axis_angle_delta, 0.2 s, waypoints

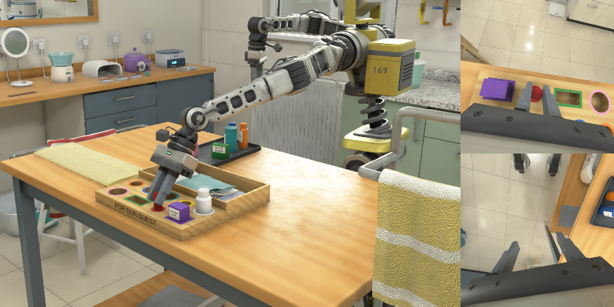R 429 25 183, 0 1 -100, -31 95 1, 75. L 167 882 61, 12 56 -82, 98 -20 0, 21. Base. Camera -644 1752 553, 54 -78 -31, -82 -57 1

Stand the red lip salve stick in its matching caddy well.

right position: 0.0 0.0 0.0
left position: 0.0 0.0 -0.1; gripper: 3.3
base: 0.0 0.0 0.0
